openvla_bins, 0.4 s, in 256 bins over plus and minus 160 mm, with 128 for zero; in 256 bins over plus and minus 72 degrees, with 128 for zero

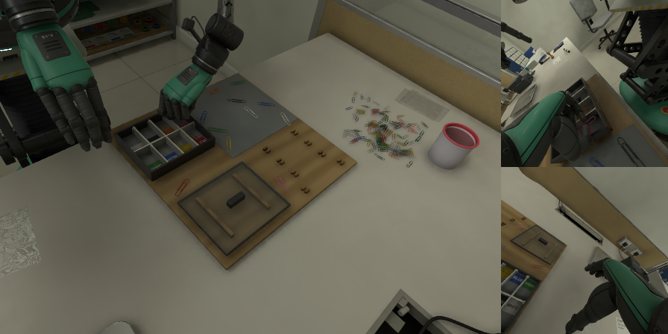R -260 -82 560, -13 64 75, 64 64 -43, 96, tips 15 -12 123, 21 106 124, 4 106 125, -13 107 122, -28 104 102. L -170 -116 828, -15 66 73, 73 -43 54, 1, tips 18 -34 107, 19 -55 108, 6 -45 63, -10 -42 56, -22 -42 51. Camera 609, 13 -64 -75

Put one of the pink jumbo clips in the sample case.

128 128 128 128 128 128 255 128 128 128 128 128 128 128 128 128 128 128 128 128 128 128 130 126 127 128 127 127 17 128 134 129 127 120 129 128 128 129 128 128 129 128 128 128
